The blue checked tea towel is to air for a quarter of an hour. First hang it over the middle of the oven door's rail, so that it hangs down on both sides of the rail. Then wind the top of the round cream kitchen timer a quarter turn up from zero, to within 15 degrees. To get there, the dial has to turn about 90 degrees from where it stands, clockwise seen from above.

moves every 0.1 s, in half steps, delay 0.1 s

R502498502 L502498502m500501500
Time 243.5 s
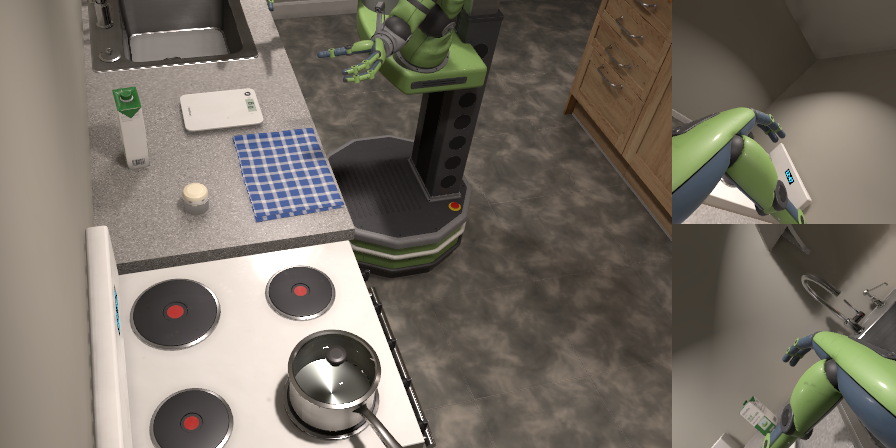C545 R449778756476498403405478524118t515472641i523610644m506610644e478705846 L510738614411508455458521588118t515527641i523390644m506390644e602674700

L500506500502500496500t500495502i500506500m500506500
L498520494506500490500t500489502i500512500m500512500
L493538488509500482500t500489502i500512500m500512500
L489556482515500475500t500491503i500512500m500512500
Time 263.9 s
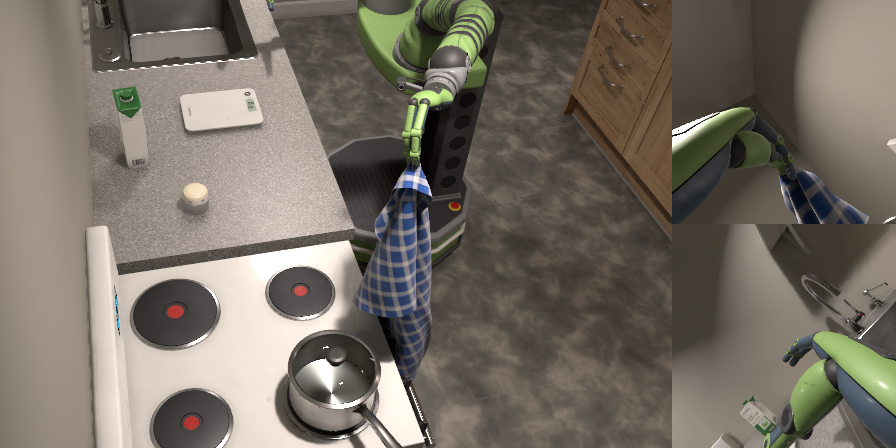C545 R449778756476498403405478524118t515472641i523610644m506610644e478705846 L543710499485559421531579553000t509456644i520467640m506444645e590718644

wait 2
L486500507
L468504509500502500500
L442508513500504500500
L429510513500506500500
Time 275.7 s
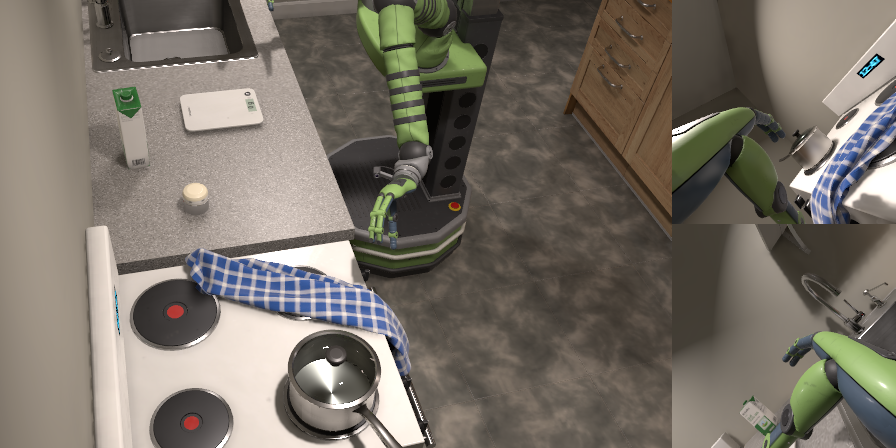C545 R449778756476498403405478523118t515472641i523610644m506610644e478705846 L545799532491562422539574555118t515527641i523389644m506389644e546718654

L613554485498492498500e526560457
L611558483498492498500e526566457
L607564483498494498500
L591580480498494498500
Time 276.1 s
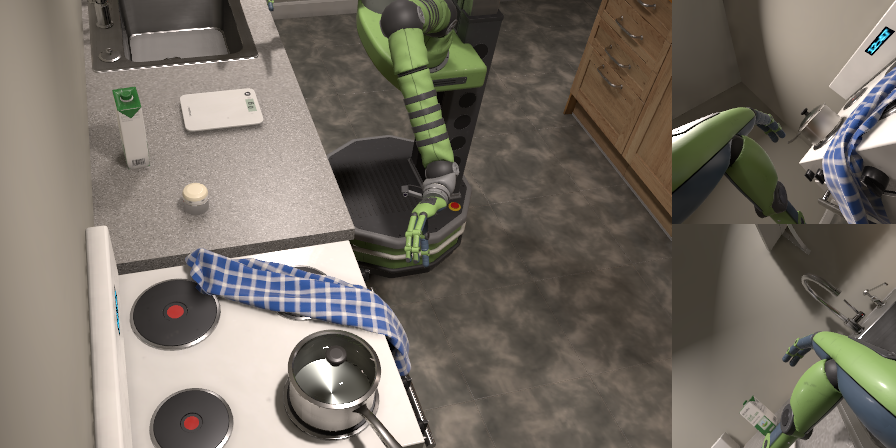C545 R449778756476498403405478524118t515472641i523610644m506610644e478705846 L565809528496561421537574556118t515527641i523389644m506389644e551728646

L573596479
L547610476
L529616475
L517620473
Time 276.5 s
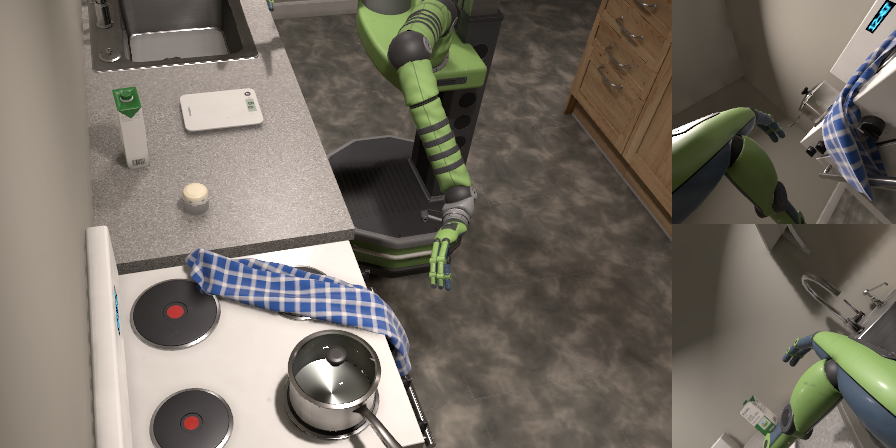C545 R449778756476498403405478524118t515472641i523610644m506610644e478705846 L580829523498561421537574556118t515527641i523389644m506389644e558750637

L513620473
Re500500498 L507616472e523624487
L501608472
L489586474
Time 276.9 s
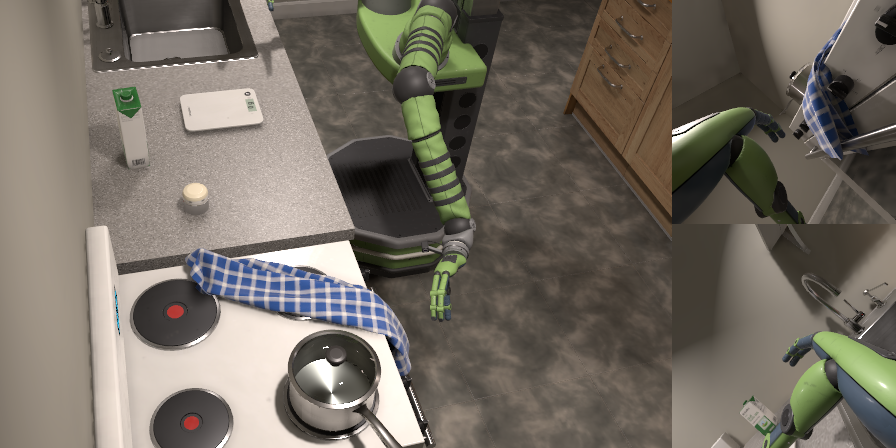C545 R449778756476498403405478523118t515472641i523610644m506610644e478705846 L582848518499561421537574556118t515527641i523389644m506389644e562766634

L485564477
L485540481
L487526487
L494512494
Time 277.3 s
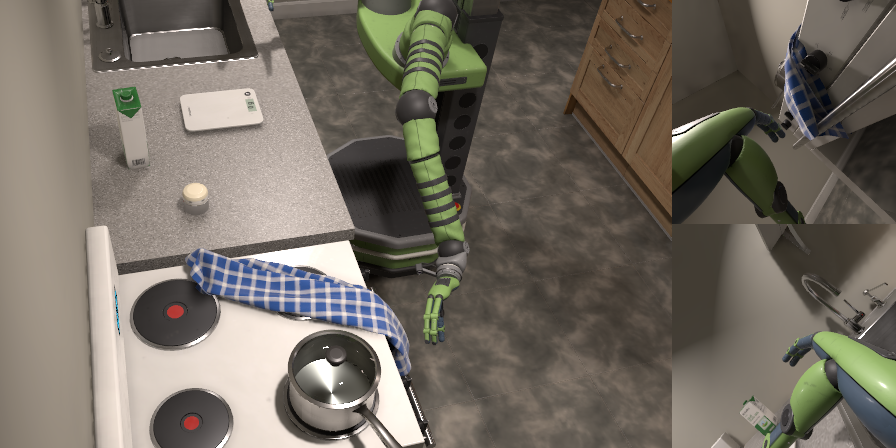C545 R449778756476498403405478523118t515472641i523610644m506610644e478705846 L579862513498561421537574556118t515527641i523389644m506389644e566782634

hold
hold
hold
hold
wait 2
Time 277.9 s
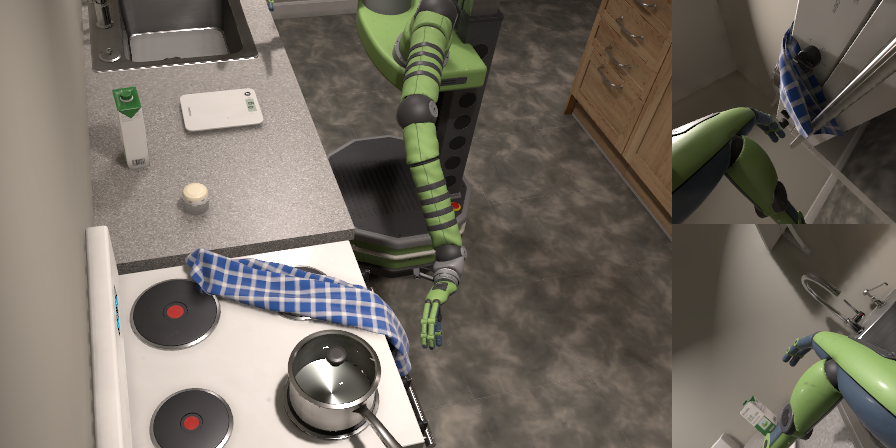C545 R449778756476498403405478524118t515472641i523610644m506610644e478705846 L578864512498561421537574556118t515527641i523389644m506389644e567784634

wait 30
L500496498500504494500
L498496496499508486500
L496496492499514478500
L490494490499518474500
L479496487499516480500
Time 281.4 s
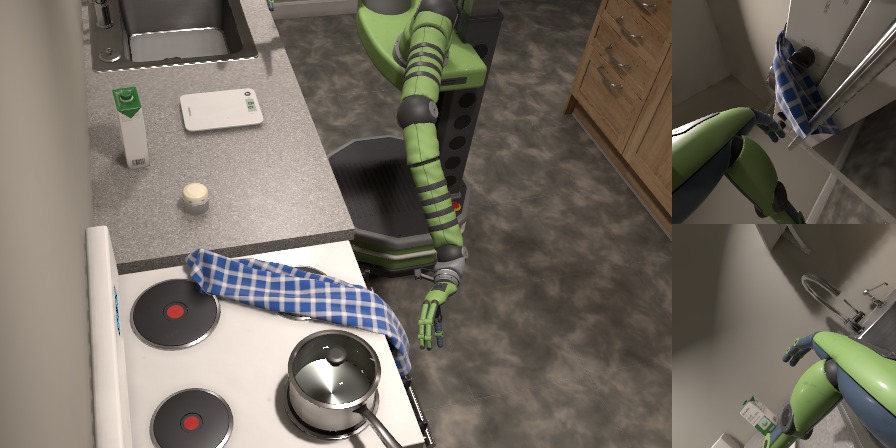C545 R449778756476498403405478524118t515472641i523610644m506610644e478705846 L578864511499561420544571554118t515527641i523389644m506389644e567785634

L469498487499510488500
L461500488
L458498490498502498500
L458498492
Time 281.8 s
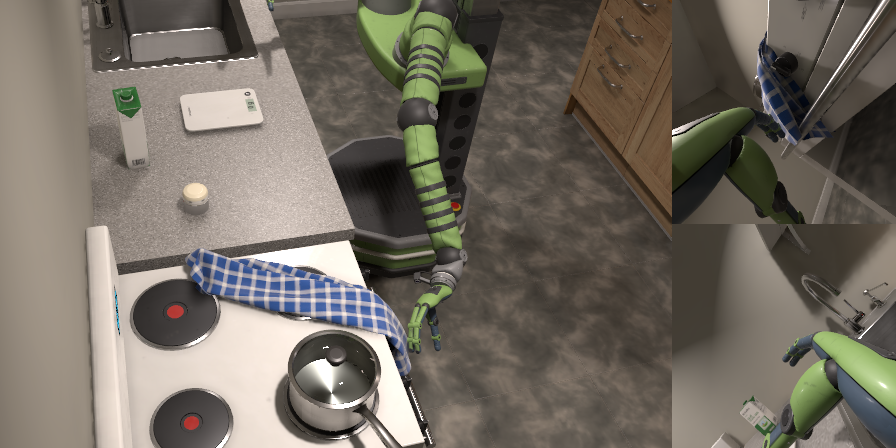C545 R449778756476498403405478524118t515472641i523610644m506610644e478705846 L573864509499560420555567550118t515527641i523389644m506389644e567787635

L458500492
L464500492500500500500
L468500493
L476498495
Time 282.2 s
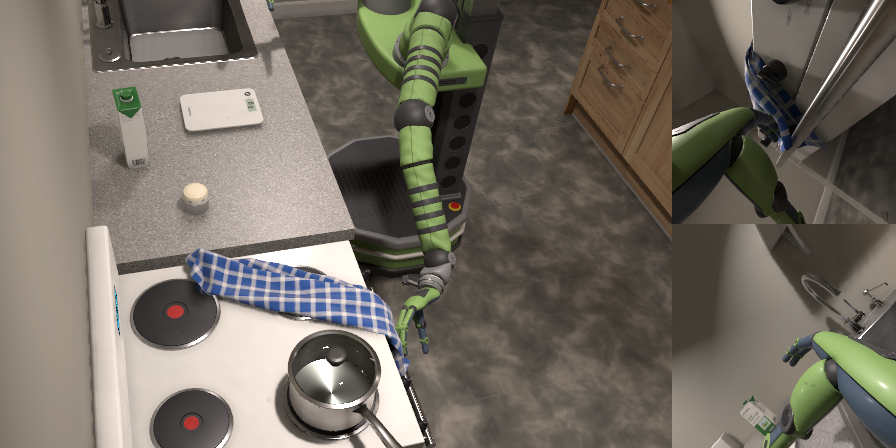C545 R449778756476498403405478524118t515472641i523610644m506610644e478705846 L565864507499560420556567549118t515527641i523389644m506389644e565789635

L482498497
hold
hold
L500496502
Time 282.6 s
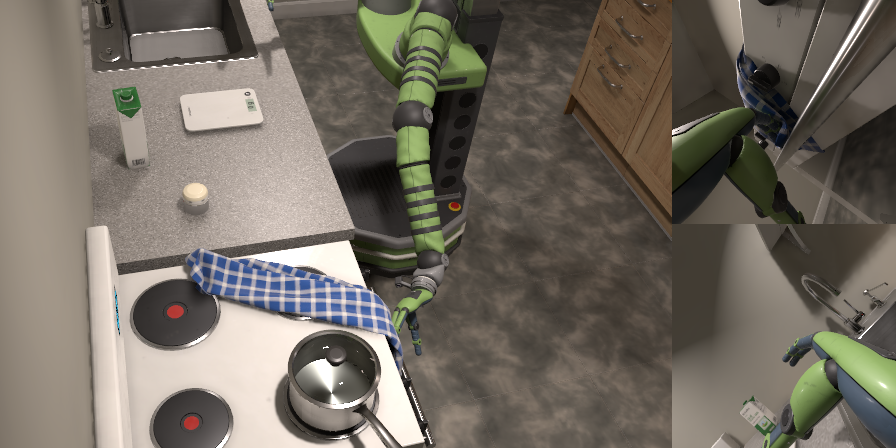C545 R449778756476498403405478524118t515472641i523610644m506610644e478705846 L561865506499560420555567550118t515527641i523389644m506389644e565790636

hold
hold
hold
hold
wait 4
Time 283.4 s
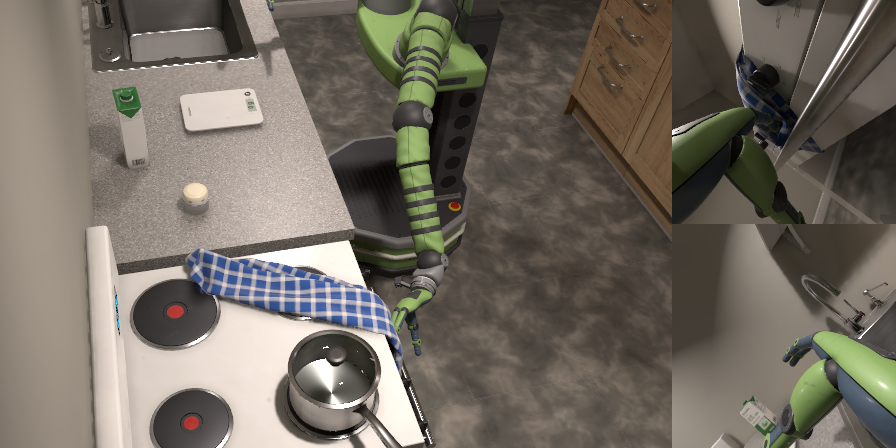C545 R449778756476498403405478524118t515472641i523610644m506610644e478705846 L561865506499560420555567550118t515527641i523389644m506389644e565790636

hold
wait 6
L498496502
L494496500
L490498498
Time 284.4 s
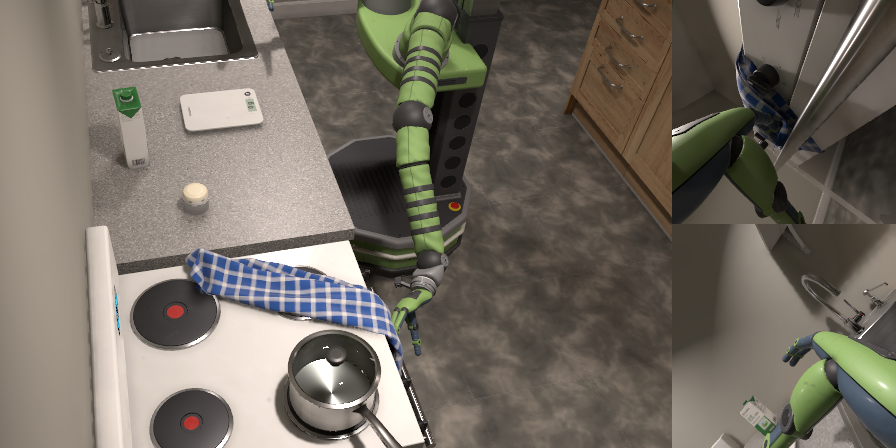C545 R449778756476498403405478524118t515472641i523610644m506610644e478705846 L561865505499560420555567550118t515527641i523389644m506389644e565790636

L488498499
L490498498
L488498499
L488498499
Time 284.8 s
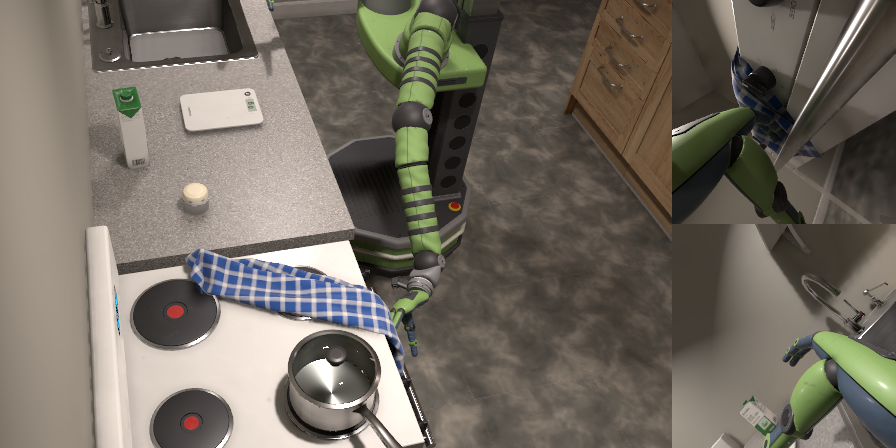C545 R449778756476498403405478524118t515472641i523610644m506610644e478705846 L559865505499560420555567550118t515527641i523389644m506389644e564791636

L488498499
L488498499
L488498499
L502496502
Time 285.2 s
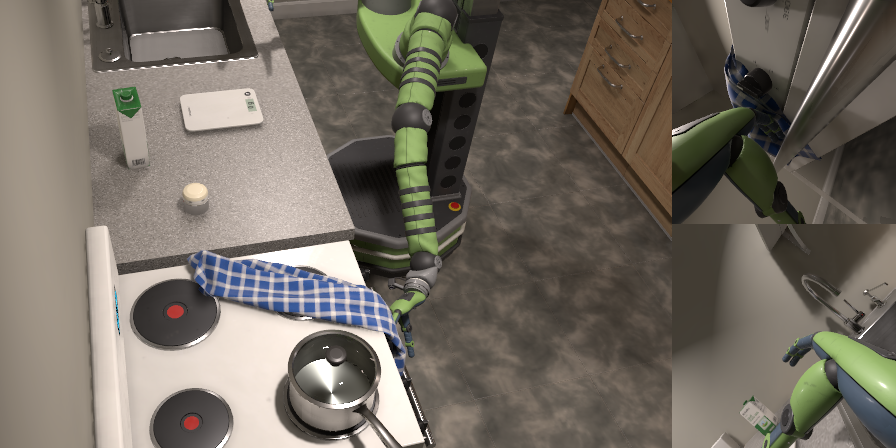C545 R449778756476498403405478523118t515472641i523610644m506610644e478705846 L557865504499560420555567550118t515527641i522391644m506389644e564792636

L504496504
Li502498500
Li502499500
hold
L500496502i502498500
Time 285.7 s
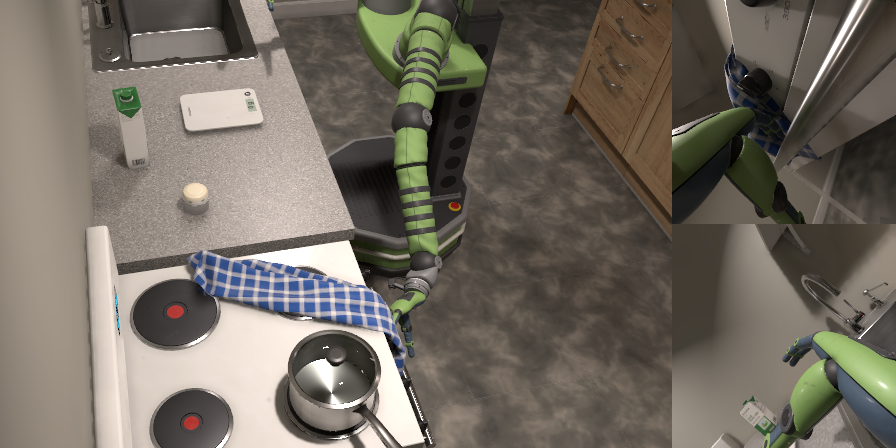C545 R449778756476498403405478524118t515472641i523610644m506610644e478705846 L557865504499560420555567550118t515527641i523390644m506389644e564792636

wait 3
L498498502
L498502502
L500506502i502498499
L500510502
L498512502
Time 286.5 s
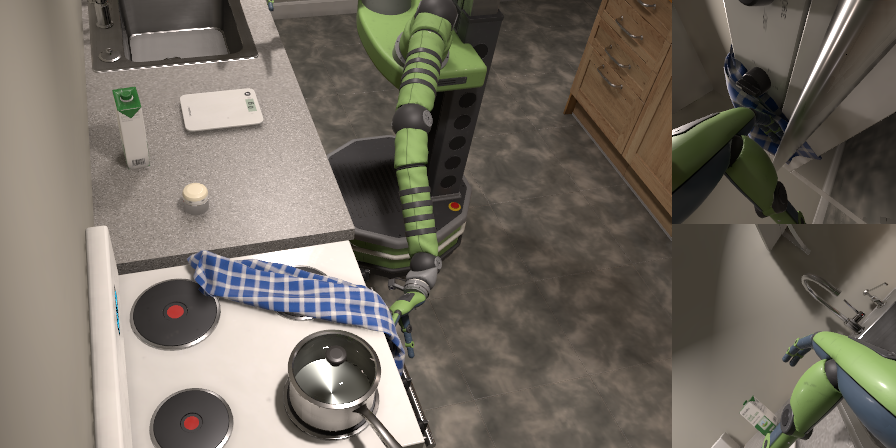C545 R449778756476498403405478524118t515472641i523610644m506610644e478705846 L557866504499560420555567550118t515527641i523390644m506389644e565793636

L498512502
L498514502
L498514502
L498514502
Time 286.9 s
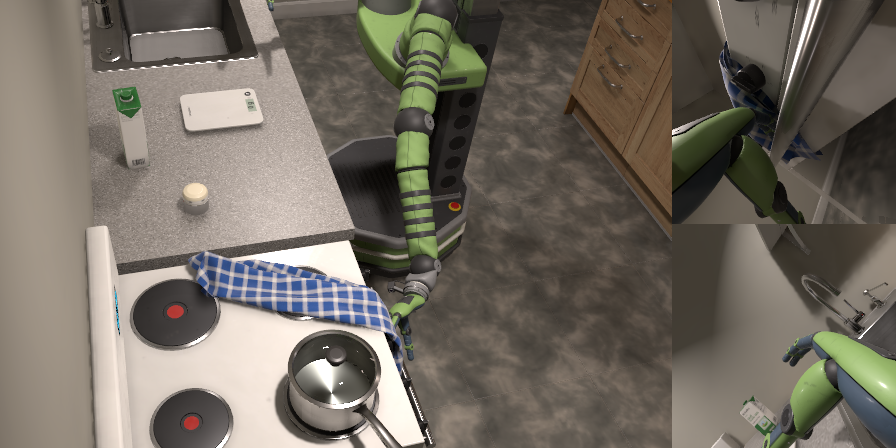C545 R449778756476498403405478524118t515472641i523610644m506610644e478705846 L557870504499560420555567550118t515527641i523390644m506389644e567797637

L498512502
L498510502i501498499
L498508502
hold
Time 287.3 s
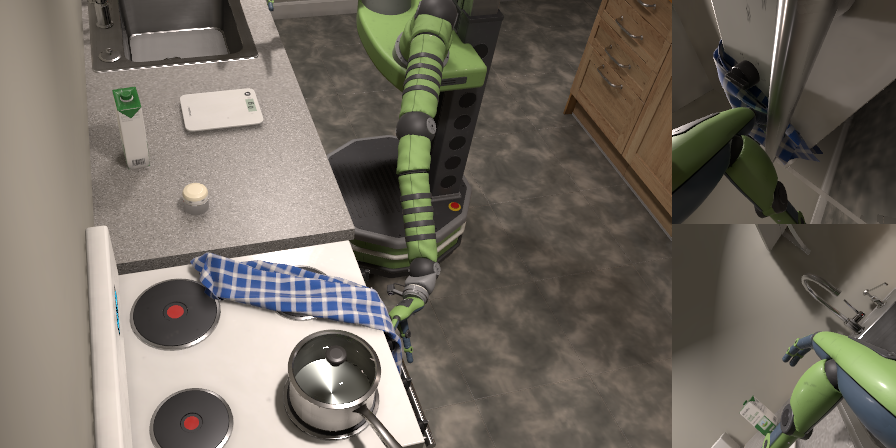C545 R449778756476498403405478524118t515472641i523610644m506610644e478705846 L557872504499560420555567550118t515527641i523390643m506389644e568800638

Li502498500
L500498502
hold
Li502498500
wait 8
Li502499500
hold
hold
hold
hold
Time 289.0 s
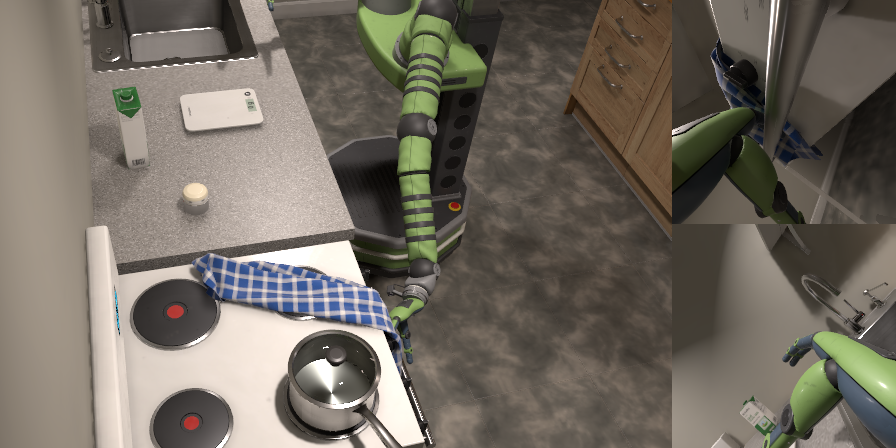C545 R449778756476498403405478524118t515472641i523610644m506610644e478705846 L557872504499560420555567550118t515527641i523390644m506389644e569801638

hold
hold
hold
hold
Li502498499
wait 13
Li502499500
hold
L504490506
L509482512502502498500
L513468519
L517458527
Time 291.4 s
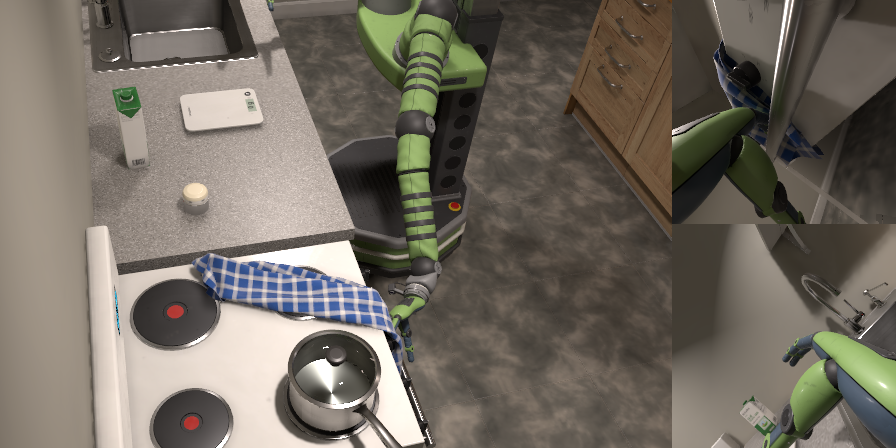C545 R449778756476498403405478524118t515472641i523610644m506610644e478705846 L558871505499560420556567549118t515527641i525389644m506389644e568798637

L528448537i499500500
L536442544i498501500
L546434552
L553428558
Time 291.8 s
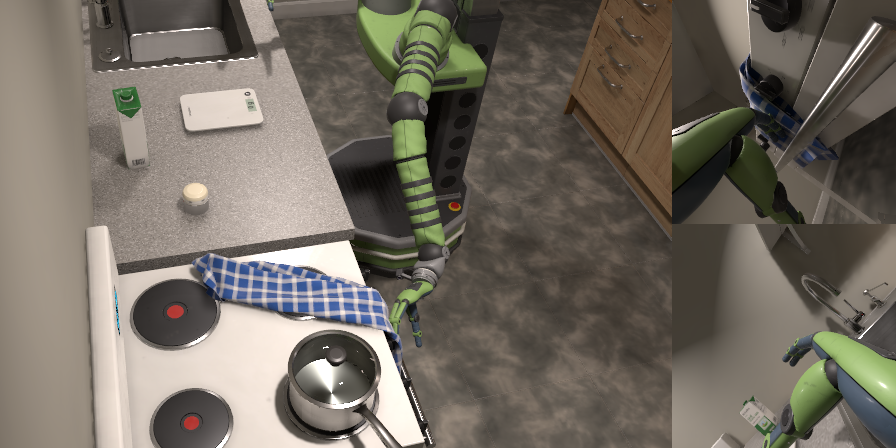C545 R449778756476498403405478524118t515472641i523610644m506610644e478705846 L564860513499560420556566549118t515527641i523390644m506389644e559780635

L551420558502498502500
L539412556504498504500
L522398555506496508500e477384513
L510386554508496510500e475376521
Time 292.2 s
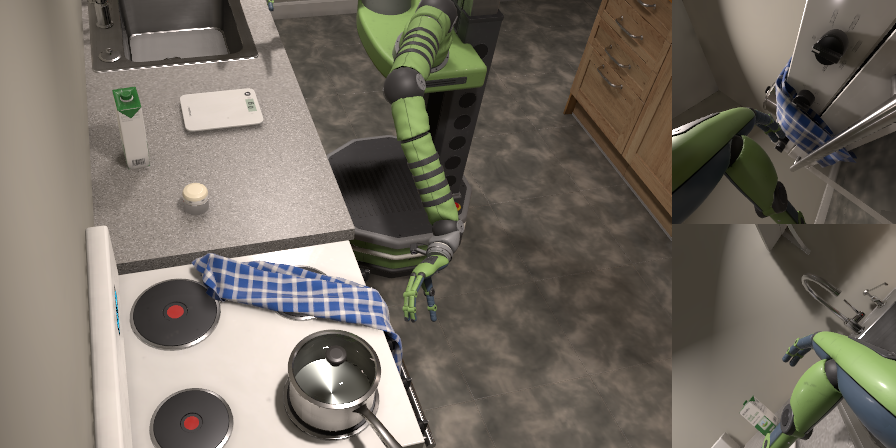C545 R449778756476498403405478524118t515472641i523610644m506610644e478705846 L571848522499561421555567551118t515527641i523390644m506389644e556766635

L494378550511496514500e477368531
L484376545513496513500e484366539
L478374543513496515500
L476374541513494515500
